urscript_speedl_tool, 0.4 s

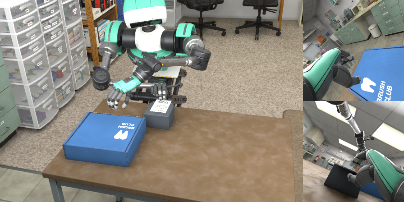R 11 850 1512, -1 34 -94, -12 -93 -34, 21, tips 15 30 124, 23 66 125, 6 66 125, -10 40 66, -21 39 59. L -176 722 1260, -28 95 -15, 84 32 45, 40, tips 15 -19 124, 21 -74 125, 4 -74 125, -12 -75 121, -27 -77 109. Base. Camera 926, -3 49 87, 100 5 0

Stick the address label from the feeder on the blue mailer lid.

speedl(in_tool([0.002, 0.001, -0.001, 0.00, 0.00, 0.00]), a=5) # right
rq_move(207) # right
set_thumb([0.000, 0.018, 0.000]) # right
set_index([0.000, -0.011, 0.002]) # right
set_middle([0.000, -0.014, 0.002]) # right
set_ring([0.000, 0.000, 0.000]) # right
set_little([0.000, 0.000, 0.000]) # right
speedl(in_tool([0.000, 0.000, 0.000, 0.00, 0.00, 0.00]), a=5) # left
rq_move(149) # left
set_thumb([0.000, 0.000, 0.000]) # left
set_index([0.000, 0.000, 0.000]) # left
set_middle([0.000, 0.000, 0.000]) # left
set_ring([0.000, 0.000, 0.000]) # left
set_little([0.000, 0.000, 0.000]) # left
set_base([0.000, 0.000, 0.000])
